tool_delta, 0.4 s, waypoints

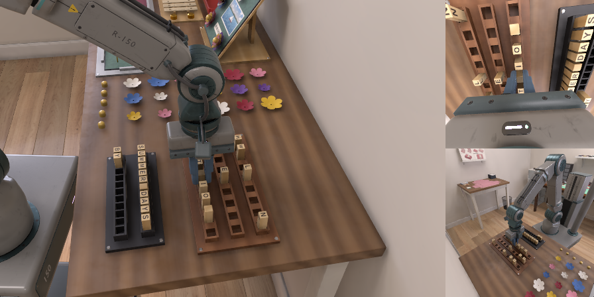R -25 568 538, 1 100 0, -98 1 -18, 13. Camera 611, 2 68 73, 100 -3 0

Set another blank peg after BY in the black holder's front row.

R500501480500500500487
